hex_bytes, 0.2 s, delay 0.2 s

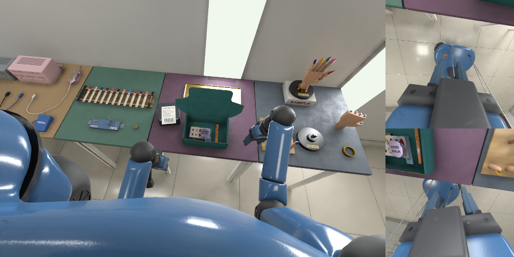R 269 724 334, -16 99 4, 98 15 16, 54. L -137 759 229, 11 99 9, 98 -9 -20, 30. Base. Camera 883, 0 87 48, 100 0 0

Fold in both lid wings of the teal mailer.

9558A07C48F18B854CAF3AFE6637C86DC899B04AE6800800800
